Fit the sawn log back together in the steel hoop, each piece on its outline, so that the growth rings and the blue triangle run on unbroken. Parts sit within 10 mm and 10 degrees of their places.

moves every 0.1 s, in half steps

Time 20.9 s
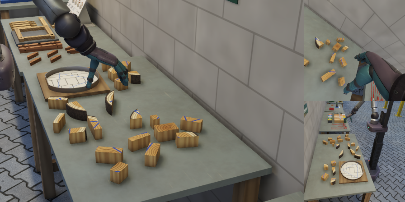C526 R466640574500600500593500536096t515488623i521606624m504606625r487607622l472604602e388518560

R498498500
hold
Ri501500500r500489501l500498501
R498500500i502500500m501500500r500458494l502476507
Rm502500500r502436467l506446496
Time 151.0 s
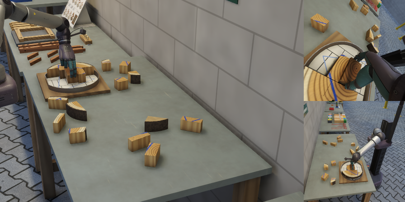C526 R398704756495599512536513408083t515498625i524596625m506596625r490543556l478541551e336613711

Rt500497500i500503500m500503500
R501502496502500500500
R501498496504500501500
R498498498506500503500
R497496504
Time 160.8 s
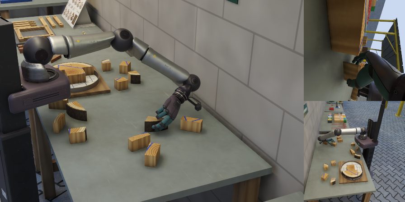C526 R506717644421561497503499400055t515512624i524582626m506582625r490540566l478539560e469638682

Rt500505500i500495500m500495500
Rt500504500i500495500m500495500
Rt500504500i500495500m500495500
Rt500504500i500494500m500495500
Rt500499500i500494500m501500500
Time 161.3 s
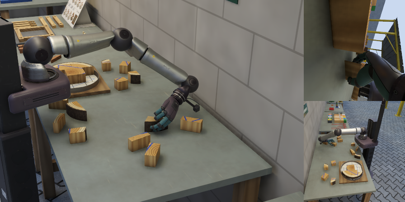C526 R505718644421561497503499400042t515517625i524574626m506575626r490540566l478539560e469638683

Rt500501500i500499500m500499500
Rt501512498i499496499m500495498r500500498l501500499
Rt502523495i499492498m500490497r500500497l501500497
Rt502528493i499488497m500488496
Rt502526494m500488496r500500497l501500497
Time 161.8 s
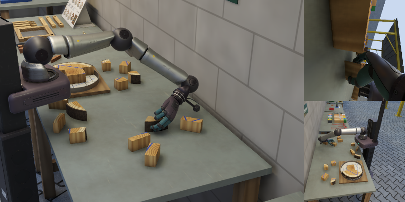C526 R505718644421561497503499400038t515519624i524572626m507573625r490540564l479539558e469638683

Rt502526494i498486497m499486496r500500497l501500497
Rt502526493r500500497
Rr500500497l500500498
Rr500500497l500500498
hold
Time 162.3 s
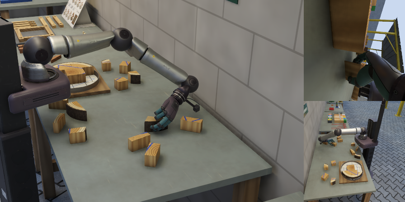C526 R505718644421561497503499400038t515519624i523572626m506573625r491540560l479539554e469638683

Rr500501498l500501498
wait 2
R498492500r499501499l500501499
R498484500
R498472498
R496464499t501526493r500501499l500501499
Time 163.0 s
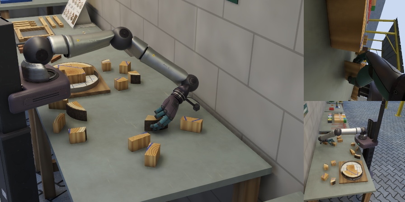C526 R505717644421561497503499400038t515519624i523572626m506573625r490541557l478541552e468636684

R488464511499500492500e480464530
R474468527499500480500e462446555
R448472557496500457500
R422476586493498436500
R398480609489496422500
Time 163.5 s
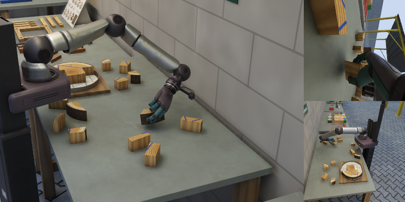C526 R500711651433574495503497400038t515519624i523572626m506573625r490542556l478542551e458623697

R387484620488494414500
R380488621488492410500
R379492621488492408500
R378494623488490408500e220502587
R378496623488486408500
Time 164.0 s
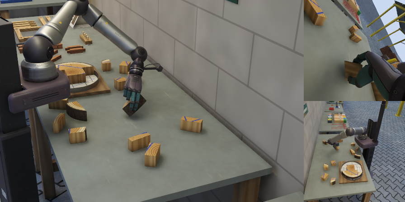C526 R480711675488598485503485401038t515519624i523572626m506573625r490542556l478542551e412610722

R380498623488484408500
R382500621490482410500
R394502611491482416500
R408504596494482428500
R432506571495486445500
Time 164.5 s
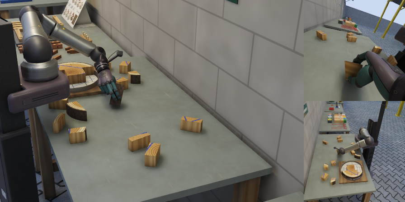C526 R460710698546586480503476403038t515519624i523572626m506573625r490542556l478542551e359628722

R451510550497490463500
R472518526497496477500
R486526512499498490500
R495526503
R498522500t501520495i500490497m500490497r500501500
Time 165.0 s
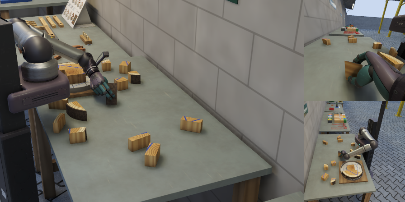C526 R455714705561577480502473404038t515519624i523572626m506573625r490542556l478542551e348639718

Rt500507499i500497499m500496499
Rt500499500i500501500m500501500r500499500
Rt500497500i499503500m500503500r500499500
Rt500495500i499505500m500505500
Rt500491500i500511500m500510500r500499504l500498504
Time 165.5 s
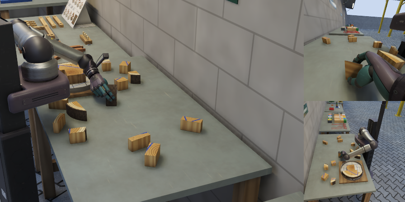C526 R455715705561577481502474404044t515516624i523575625m506576625r490542556l478542551e349639718

R500500498t500493500i500509500m500507500l500499503
Rt500497500i501505500m500504500r500499507l501498506
Rl500499503
Rr500500504l500500503
Rl500500502
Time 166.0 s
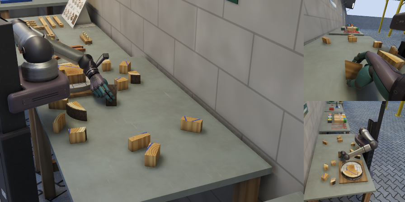C526 R455716705561577481502474404058t514510624i524583625m506583625r490540564l478540557e349639718

Rr500500502
hold
R500498498l500500501
R498496498
R494486499
R484468502
R462424509l501499501
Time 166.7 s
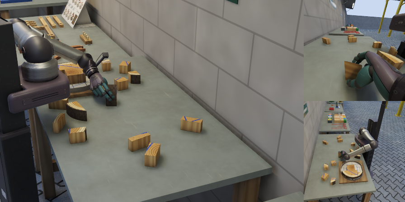C526 R454714705561577480502474404058t514510624i524583625m506583625r490540566l478540559e348638717

R445388515
R456394510505502509500
R482422502509506523500
R517450492518510549500
R538464485526514572500
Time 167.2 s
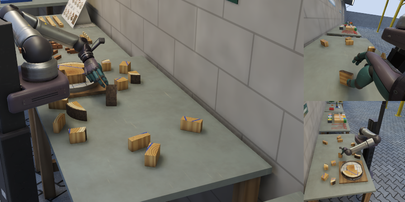C526 R447697707552584483503478403058t514510624i524583625m506583625r490540566l479539560e346620714

R549472482531512583500
R547478482531508581500
R536484485526504564500
R526488489518502545500
R513492494511502526500
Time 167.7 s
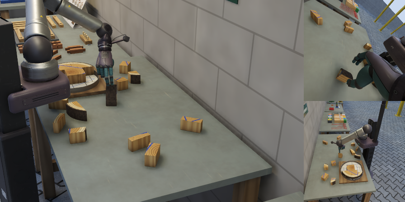C526 R454694705506600497503497400058t514510624i524583625m506583625r490540566l479539560e375595716

R507496495506500513500
R503498496
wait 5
R501500496
hold
hold
